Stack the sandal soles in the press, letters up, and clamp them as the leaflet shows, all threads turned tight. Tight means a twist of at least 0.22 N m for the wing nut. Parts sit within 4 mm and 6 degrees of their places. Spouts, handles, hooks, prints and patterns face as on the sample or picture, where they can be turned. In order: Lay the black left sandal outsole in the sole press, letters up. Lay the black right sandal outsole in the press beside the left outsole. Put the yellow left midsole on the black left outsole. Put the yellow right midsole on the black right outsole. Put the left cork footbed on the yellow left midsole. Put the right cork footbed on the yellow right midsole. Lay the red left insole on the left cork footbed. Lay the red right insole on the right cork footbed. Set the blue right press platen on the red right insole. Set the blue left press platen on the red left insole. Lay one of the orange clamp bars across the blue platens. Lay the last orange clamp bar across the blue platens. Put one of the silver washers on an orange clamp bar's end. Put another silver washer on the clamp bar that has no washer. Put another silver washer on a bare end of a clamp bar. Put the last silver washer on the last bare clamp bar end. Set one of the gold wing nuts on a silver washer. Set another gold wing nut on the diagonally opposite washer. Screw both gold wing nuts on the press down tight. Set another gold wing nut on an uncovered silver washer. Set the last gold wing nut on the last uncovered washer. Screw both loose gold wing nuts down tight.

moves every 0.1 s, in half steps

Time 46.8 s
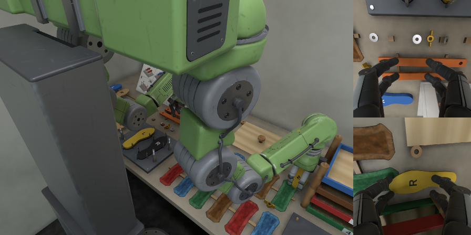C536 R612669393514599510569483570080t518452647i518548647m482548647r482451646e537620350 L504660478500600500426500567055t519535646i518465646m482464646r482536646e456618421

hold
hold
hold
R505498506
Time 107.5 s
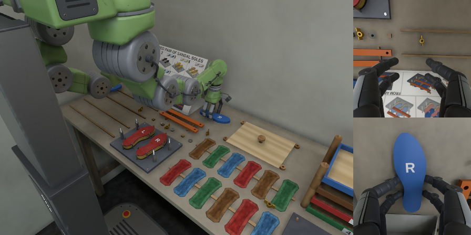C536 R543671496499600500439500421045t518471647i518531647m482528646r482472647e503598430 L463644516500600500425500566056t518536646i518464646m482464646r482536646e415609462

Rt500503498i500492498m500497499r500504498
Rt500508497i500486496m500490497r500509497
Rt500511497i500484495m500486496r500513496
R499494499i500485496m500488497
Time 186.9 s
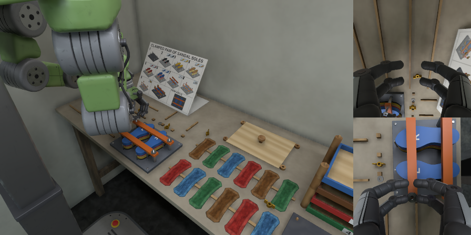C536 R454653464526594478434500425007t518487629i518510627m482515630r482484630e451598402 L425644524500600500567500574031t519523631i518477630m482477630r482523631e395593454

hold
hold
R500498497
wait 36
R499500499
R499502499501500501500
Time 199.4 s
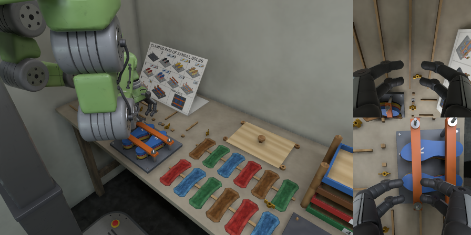C536 R466650459523596482433502426030t518477631i518523631m482523631r482477631e456600393 L425644524500600500567500574031t519523631i518477630m482477630r482523631e395593454

R615486448511500515500 L505500493
R613490449511500515500 L528510477501504501500
R613490449512500513500 L553524458504508504500
R615488451512500513500 L577532442510520508500
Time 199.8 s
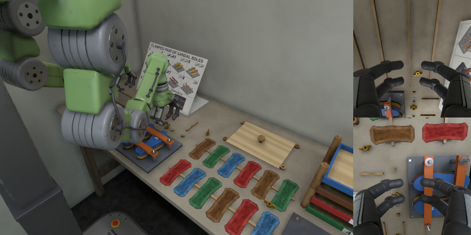C536 R491647449511599491433500426030t518477631i518523631m482523631r482477631e463600382 L431646520498600501569500572031t519523631i518477630m482477630r482523631e396595451

R613488449512500513500 L592538428514534512500
R609488451511500512500 L596538424518544514500
R604490455509500510500 L599538425521546511500
R589490461505500506500 L597540426522546510500
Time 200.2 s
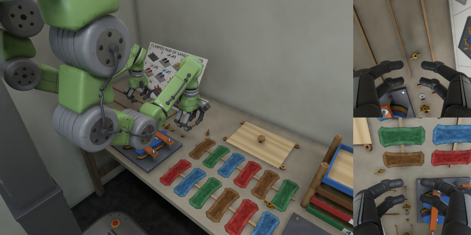C536 R514645439500600499433500426030t518477631i518523631m482523631r482477631e469600379 L451655505491598515587500549031t519523631i518477630m482477630r482523631e400599443

R567492470 L593540427522546510500
R536494484 L586538431518540505500
L577536439515532502500
L556536455510518499500
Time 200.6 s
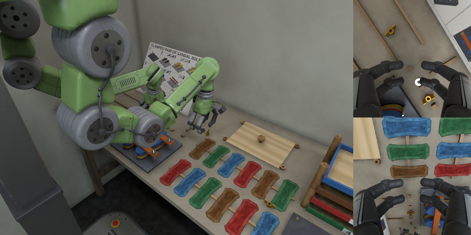C536 R524644435499600500433500426030t518477631i518523631m482523631r482477631e473598379 L471663490492594532598501522031t519523631i518477630m482477630r482523631e405602438

L535532474503508497500
L516520488
hold
hold
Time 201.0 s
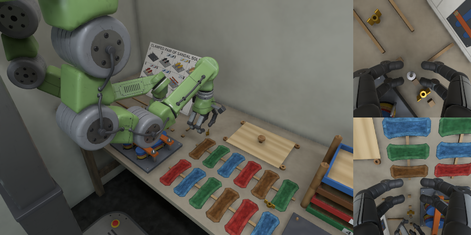C536 R524644435500600500433500426030t518477631i518523631m482523631r482477631e473598379 L476668487494594534598500518031t519523631i518477630m482477630r482523631e408603438

hold
hold
hold
R497500500 L496500501
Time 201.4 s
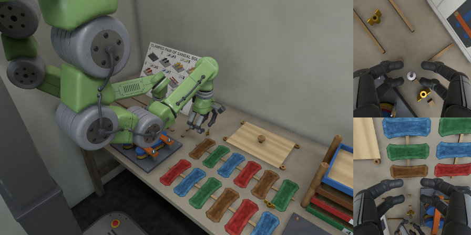C536 R524644435500600500433500426030t518477631i518523631m482523631r482477631e473598379 L476668487494594534598500518031t519523631i518477630m482477630r482523631e408603438

R496500501
hold
hold
R499498499
Re503510503 L500500500e503514500
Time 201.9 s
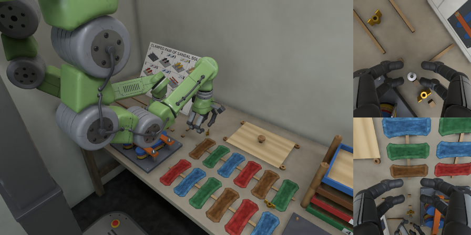C536 R523644435500600500433500426030t518477631i518523631m482523631r482477631e473599379 L475668487494594534598500518031t519523631i518477630m482477630r482523631e407603438

L500508500t500498499i500503499m500504499r500496499e504516502
L500514500t500499500i500501500m500501500r500499500e504508502
L500516500t500498499i500503499m500503499r500497499
L497520500t500500501i500499501m500499501r500501501
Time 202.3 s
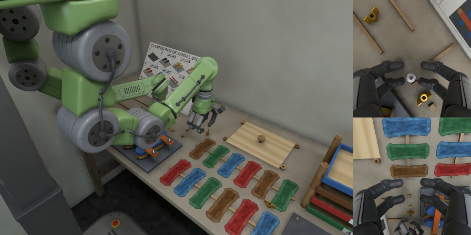C536 R523644435500600500433500426030t518477631i518523631m482523631r482477631e473600380 L476671487494594534598500518028t518522630i518478630m482479630r482521630e408605438

L497516500r500501500
L499510499i500499501
L499504499m500499500r500501500
Lt500500499
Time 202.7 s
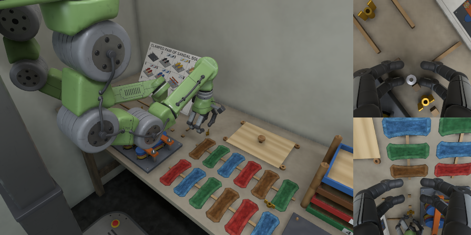C536 R523644435500600500433500426030t518477631i518523631m482523631r482477631e473600380 L476673487494594534598500518029t519522631i518478631m482478631r482522630e408606438

hold
hold
L499500499t500494500i500506500m500506500r500495500
L499502499t500488500i500511500m500511500r500489500
L497504500t500499500i500502499m500503499r500498499
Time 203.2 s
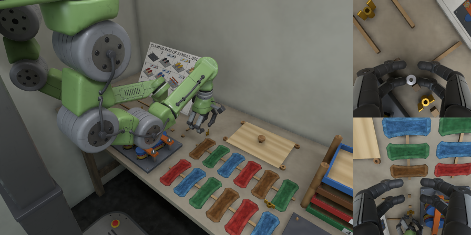C536 R523644435500600500433500426030t518477631i518523631m482523631r482477631e473600380 L476674487494594534598500518015t519515630i518484631m482484631r482517631e408606438

L497506500t500498498i500505497m500505497r500495497
Lt500500498i500504497m500504497r500495497
hold
Lt500497500i500504499m500505499r500494499
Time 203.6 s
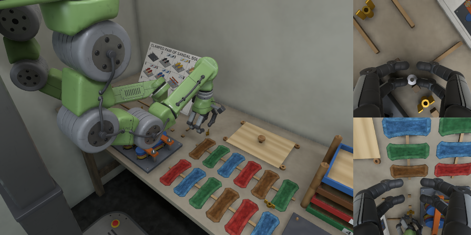C536 R523644435500600500433500426030t518477631i518523631m482523631r482477631e473600380 L476674487494594534598500518011t518514629i518488628m482485629r482516629e408606438

Lt500498500
L496496498
L496486498r500494498
L499470499
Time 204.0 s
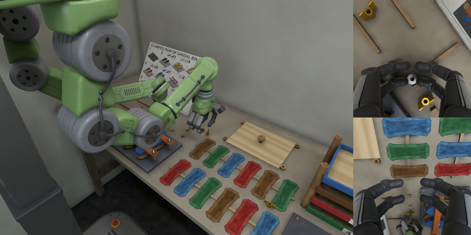C536 R523644435500600500433500426030t518477631i518523631m482523631r482477631e473600380 L475672487494594533598500518008t518513629i518489628m482485630r482516630e408606438

L497452497500498500500
L489428491500488500500
L475414482501476501500
L451424463501468501500
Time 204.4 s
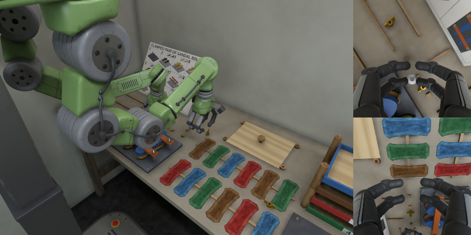C536 R523644435500600500433500426030t518477631i518523631m482523631r482477631e473600380 L472657484490594533595499530008t518513629i518489628m482485630r482516630e406603437

L426446445500462500500
L411470434499458501500
L405486430499456501500
L405494430500456503500
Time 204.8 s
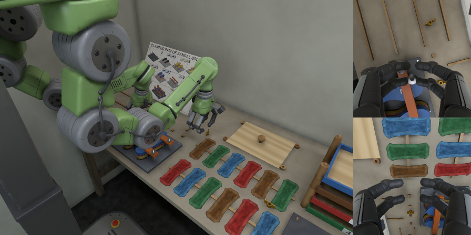C536 R523644435500600500433500426030t518477631i518523631m482523631r482477631e473600380 L453651470482594528582499557008t518513629i518489628m482485630r482516630e393601431

L406496431500458503500
L413498436500466503500
L422500443499474501500
L439508456499484501500
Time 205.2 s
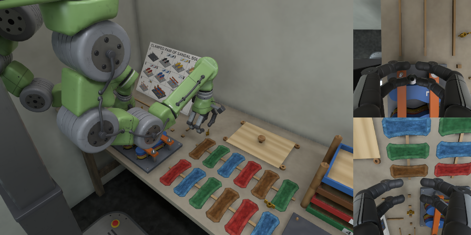C536 R523644435500600500433500426030t518477631i518523631m482523631r482477631e473600380 L435651457476594524568499574008t518513629i518489628m482485630r482516630e377600427

L459514469
L478510485
L492504494
hold
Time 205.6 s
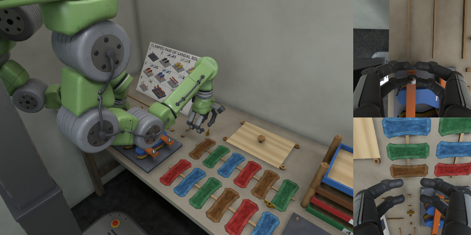C536 R523644435500600500433500426030t518477631i518523631m482523631r482477631e473600380 L432652454475594523567499575008t518513629i518489628m482485630r482516630e372600427

hold
hold
hold
hold
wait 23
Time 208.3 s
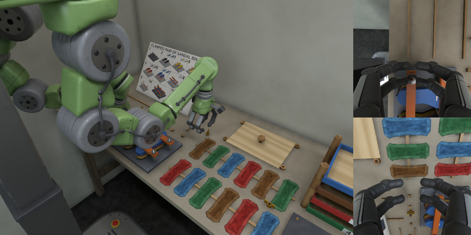C536 R523644435500600500433500426030t518477631i518523631m482523631r482477631e473600380 L432653454475594523567500575008t518513629i518489628m482485630r482516630e372600427

L499502496
L502504493497500500500
hold
L500502497
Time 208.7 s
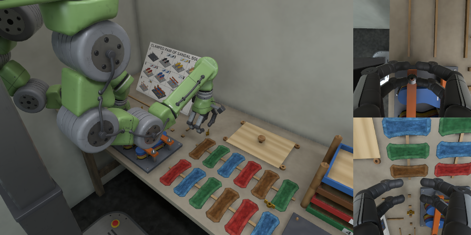C536 R523644435500600500433500426030t518477631i518523631m482523631r482477631e473600380 L432653454475594522567501575008t518513629i518489628m482485630r482516630e372600427

hold
hold
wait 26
L497500497
L497504497
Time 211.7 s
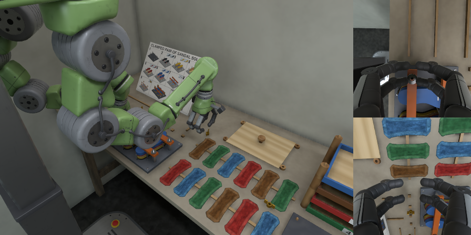C536 R523644435500600500433500426030t518477631i518523631m482523631r482477631e473600380 L432654453475594522567501575008t518513629i518489628m482485630r482516630e372600427

L497510500
L497512500
L499514499
L499514499
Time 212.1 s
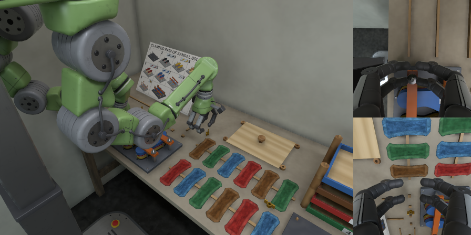C536 R523644435500600500433500426030t518477631i518523631m482523631r482477631e473600380 L432657454474594522566501575008t518513629i518489628m482485630r482516630e372602427

L499510499
L499506499
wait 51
Rm500501500
Rt500493507i500507507m500507507r500493507
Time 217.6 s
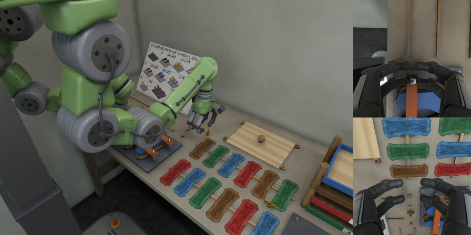C536 R523644435500600500433500426030t518477631i518523631m482523631r482477631e473600380 L432658454475594522567501575008t518513629i518489628m482485630r482516630e372602427

Rt500478515i500523515m500524515r500477515
Rt500459516i500536516m500536516r500464516
Rt500458509i500539510m500539510r500461510
Rr500473503
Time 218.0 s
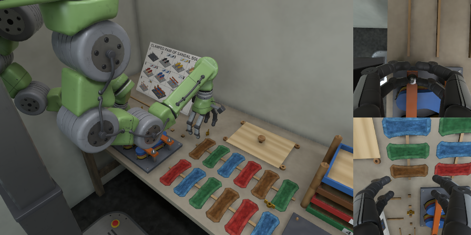C536 R523644435500600500433500426101t518440648i518557648m482557648r482444648e473600380 L432658454475594522567501575008t518513629i518489628m482485630r482516630e372602427

Rt501486499i500517499m500517499r500482499
hold
hold
hold
hold
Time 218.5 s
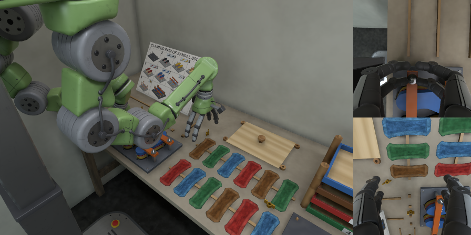C536 R523644435500600500433500426126t519426647i518574647m482574647r482426647e473600380 L432658454475594522567501575008t518513629i518489628m482485630r482516630e372602427

hold
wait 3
R505508514500488500500t500505500i500495500m500495500r500505500 L499498499t500501500i500499500m500503498r500496497
R510518529500474500500t500511500i500490500m500490500r500511500 Lt500507501i500492502m500496499r500502499
R511522530500460500500t500511500i500489500m500489500r500511500 L497498500t500515504i500484503m500488501r500511501
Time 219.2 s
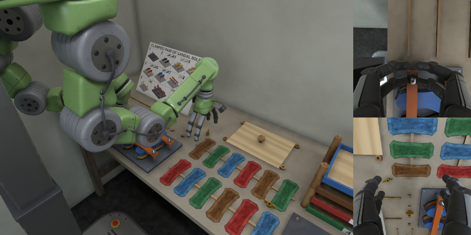C536 R524646438500600500440499420122t519431647i518569647m482569647r482431647e475600382 L432658453475594522567501575011t518514629i518488628m482485629r482516629e372602427

R511520528501450499500t500509499i500490499m500490499r500510499 Lt500516502i500482502m500485501r500515501
R509516525501444499500t500507499i500490499m500490499r500510499 L499496499i500486501
R506514522501442499500t500506500i500490500m500489500r500511500 L500492497500500497500
R507514520501442499500t500506500i500488500m500488500r500512500 L506474500496500493500t500502500
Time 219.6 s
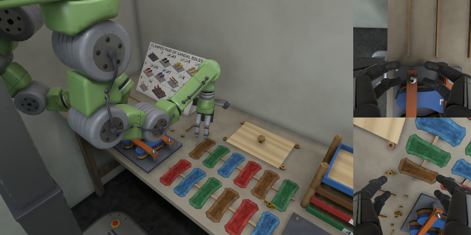C536 R527650444500600499476499403098t519442647i518556647m482556646r482444646e478599386 L432657454475594522567500575044t519530631i518470630m482471630r482530631e372602427

R507514520501442501500t500506500i500488500m500487500r500512500 L514456506488500487500t500501500
R507512520501442501500t500507500i500489500m500488500r500512500 L536454516480500478500
R508514517501442499500t500508500i500488500m500488500r500512500 L555462523475500472500
R508514517501442499500t500508500i500488500m500488500r500512500 L562468527476500473500
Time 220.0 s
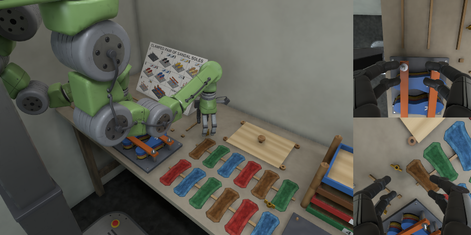C536 R529654449499600500520500402077t519450647i518542647m482541647r482458647e480598390 L440648456490599508567500575046t519531631i518469630m482470630r482531630e375601426

R507512520501444499500t500509500i500488500m500488500r500512500 L557474524483500478500
R507514520501444499500t500509500i500488500m500488500r500512500 L533486513492500488500
R507514520501442499500t500510500i500488500m500488500r500512500 L511496503
R505514520500442500500t500512500i500495500m500495500r500505500
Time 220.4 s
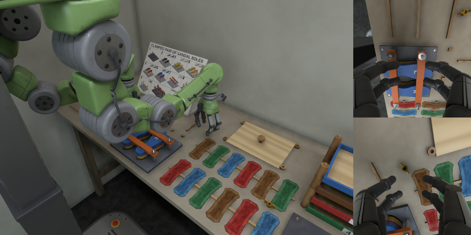C536 R531657453500600500560500420052t519461647i518528647m482528647r482472647e482596393 L448645460500600500567500575046t519531631i518469630m482470630r482531630e381602427

R505516520500442500500t500512500i500495500m500495500r500505500 L497498497
R509518522501442499500t500512500i500496500m500497500r500504500
R510520523501446499500t500502499i500495499m500495499r500505499 L499500499499500499500
R507524520501462501500t500504498i500489497m500490497r500511497
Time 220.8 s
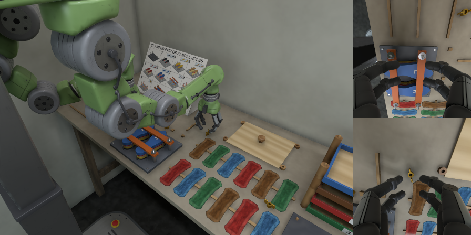C536 R532661458500600500588500452033t519474647i518523647m482523647r482477647e485594398 L448645459500600500567500575046t519531631i518469630m482470630r482531630e381602427

R505524514501480501500t500504500i500499500m500499500r500501500
R504514507501492499500t500505500i500497500m500497500r500503500
R500504500t500507499i500495499m500495499r500505499
Rt500501501i500503501m500503501r500497501
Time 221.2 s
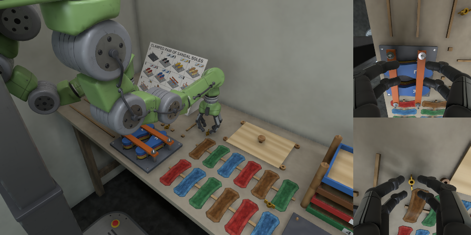C536 R534665461500600500592500461024t519478646i518518646m482518646r482482646e486594400 L448645460500600500567500575046t519531631i518469630m482470630r482531630e381602427

Rt500500501
Rt500498501
hold
hold
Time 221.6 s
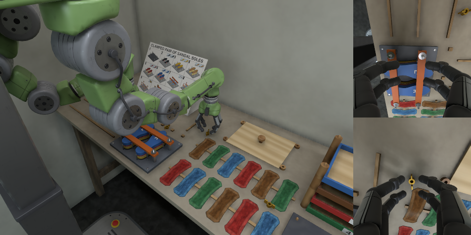C536 R533665460500600500592500461027t519478647i518521647m482521647r482479647e486594400 L448645460500600500567500575046t519531631i518469630m482470630r482531630e381602427

R501498499 L500500497
hold
hold
hold
Lt500501501i500498502m500498502r500501502
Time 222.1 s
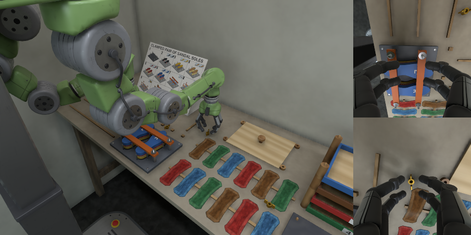C536 R534665460500600500592500461028t519478647i518522647m482522647r482479647e487594400 L448645459500600500567500575046t519531631i518469630m482470630r482531630e381602427

Lt500510509i500489510m500489510r500511510
Lt500526516i500474516m500473516r500526516
Lt500535514i500468514m500467514r500533514
Lt500531507i500472508m500472508r500528508
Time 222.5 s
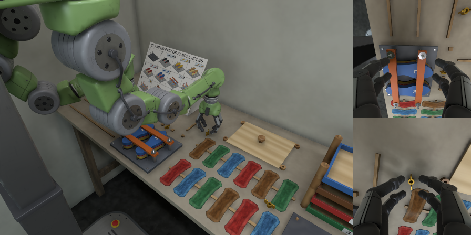C536 R534665460500600500592500461028t519478647i518522647m482522647r482479647e487594400 L448645459500600500567500575104t519561647i518441646m482440647r482560647e381602427

Lt500519501i500481502m500480501r500520501
Lt500509499i500490499
Li500495499
hold
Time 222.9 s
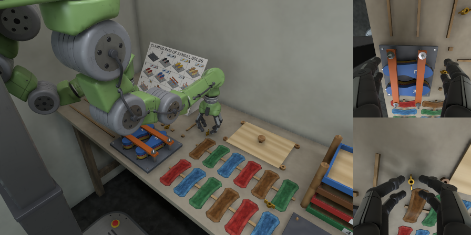C536 R534665460500600500592500461028t519478647i518522647m482522647r482479647e486594400 L448645459500600500567500575126t519574647i518427646m482426647r482574647e381602427

R497504500t500505500i500495500m500495500r500505500 L508502503500498500500t500493500i500505500m500506500r500494500
R496512501500498500500 L528504510500494500500t500487500i500512500m500512500r500488500
R496518501t500505500i500494500m500495500r500505500 L543506515500482500500t500488500i500512500m500512500r500488500
R497520500t500503499i500496499m500496499r500504499 L549508518500464500500t500491500i500511500m500511500r500489500
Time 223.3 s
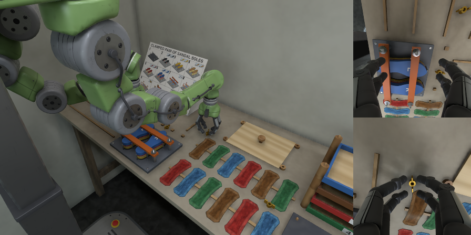C536 R533668461500600500592500461018t519483647i518517647m482517647r482483647e487595400 L455647462500600500559500581108t519562647i518438647m482438647r482562647e386603430

R499516499t500506498i500491497m500491497r500509497 L549510518501452499500t500494500i500511500m500511500r500489500
R499512499t500502499i500497499m500497499r500503499 L546508515501448499500t500495500i500512500m500511500r500489500
R499506499t500504499i500494498m500494498r500506498 L542506514500448500500t500495500i500511500m500511500r500489500
R499500499t500498502i500504502m500504502r500496502 L539506513500448500500t500494500i500512500m500511500r500489500
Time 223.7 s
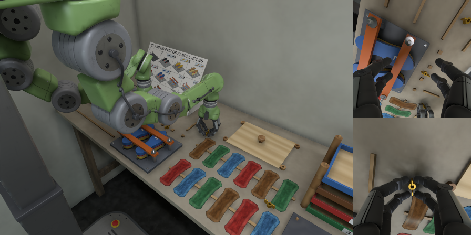C536 R533671461500600500592500461008t519487645i518511645m482511645r482489645e487596400 L465649466499600500524500597088t519555647i518451647m482450647r482550647e396605434

L538506512501448499500t500493500i500512500m500511500r500489500
L536506513501448499500t500492500i500512500m500511500r500489500
Rt500499500 L536506513501448499500t500491500i500512500m500512500r500488500
L536506513500448497500t500491500i500512500m500512500r500488500
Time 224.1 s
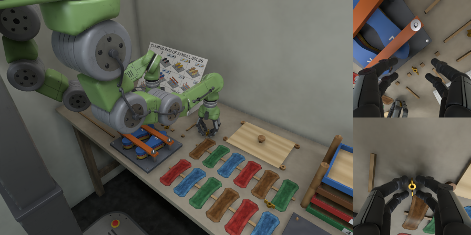C536 R533671461500600500592500461015t519485647i518515647m482515647r482485647e487596400 L474651469499600500484500599065t519545647i518465647m482463647r482537647e405607438

L536508513500448497500t500491500i500512500m500512500r500488500
L536512513500448500500t500491500i500512500m500512500r500488500
L536518513500448500500t500488500i500505500m500506500r500494500
L536524513501448499500t500488500i500505500m500506500r500494500
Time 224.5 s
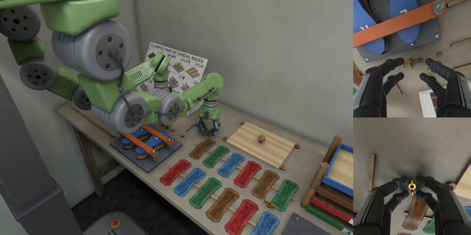C536 R533671461500600500592500461015t519485647i518515647m482515647r482485647e487596400 L482654472499600500448500585041t519533647i518476647m482475647r482525647e412608441

L528532510501452499500t500487500
L518540505500456497500t500498499i500506499m500507499r500493499
L508542503500468497500t500495498i500510497m500511497r500489497
L501536501t500498499i500502499m500502499r500498499
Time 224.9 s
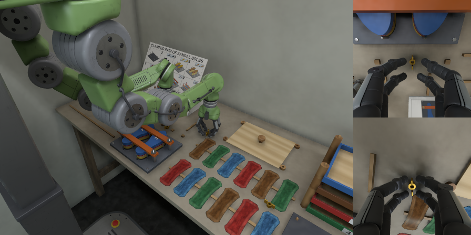C536 R533671461500600500592500461015t519485647i518515647m482515647r482485647e487596400 L486663473500600500426500568026t519525646i518483645m482483645r482517646e416609443

L499524499501496499500t500496500i500497500m500497500r500503500
Li500495502
Li500496501m500496501r500504501
hold
hold
